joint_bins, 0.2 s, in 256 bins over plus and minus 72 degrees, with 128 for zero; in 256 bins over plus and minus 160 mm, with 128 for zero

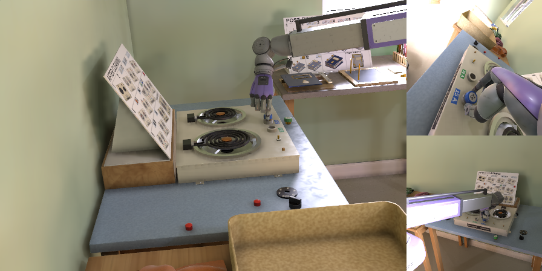R joints 18 80 208 36 -89 -106, 691 -102 88, 0 -1 -100, 10 100 -1, 12, tips 15 24 122, 15 67 123, 7 36 87, -8 31 78, -19 32 70. Torso joints 692. Base. Camera 732 1395 662, 11 -91 -39, -99 -9 -8

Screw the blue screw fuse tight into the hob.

124 129 156 117 108 96 25 128 130 128 128 133 128 128 128 128 128 128 128 128 128 128 128 128 128 128
